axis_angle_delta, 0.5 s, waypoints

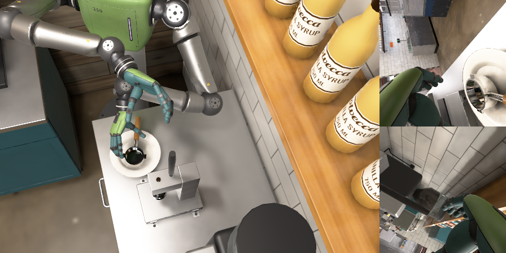R 557 256 499, 96 23 -15, -23 97 1, 90, tips 15 -6 124, 21 99 126, 4 100 125, -13 100 122, -28 99 105. L 503 166 123, 39 63 -67, -81 58 8, 95, tips 15 8 124, 21 -102 125, 4 -102 126, -13 -103 122, -28 -101 104. Camera 994 404 1443, -42 -3 -91, -21 98 7

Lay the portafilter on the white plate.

right position: 0.1 0.1 0.0; rotation: 0.00 0.93 0.38 0.3; gripper: 9.0; thumb: 0.0 0.0 0.0; index: 0.0 0.0 0.0; middle: 0.0 0.0 0.0; ring: 0.0 0.0 0.0; little: 0.0 0.0 0.0
left position: 0.1 0.2 3.2; rotation: 0.10 -0.67 -0.73 5.6; gripper: 9.5; thumb: 0.0 0.0 0.0; index: 0.0 0.0 0.0; middle: 0.0 -0.1 0.0; ring: 0.0 -0.1 0.0; little: 0.0 0.0 0.0
